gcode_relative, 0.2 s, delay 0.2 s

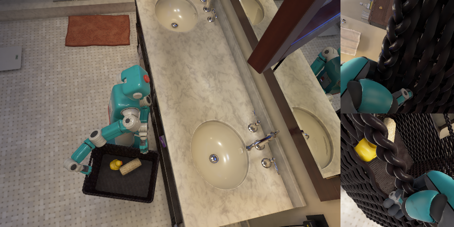R -226 -308 194, -12 4 -99, 96 -27 -12, 0, tips 9 46 73, 13 26 79, 3 24 78, -8 28 80, -19 33 72. L 123 -256 199, 14 -40 -91, 34 88 -33, 3, tips 10 -24 81, 15 -36 81, 1 -37 82, -8 -39 80, -18 -41 72. Camera 63 -691 1679, 17 41 -90, 97 -21 9

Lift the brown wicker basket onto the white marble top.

T2 G91 G1 X0.0 Y0.0 Z0.0 A0.0 B0.0 C0.0 S0.0
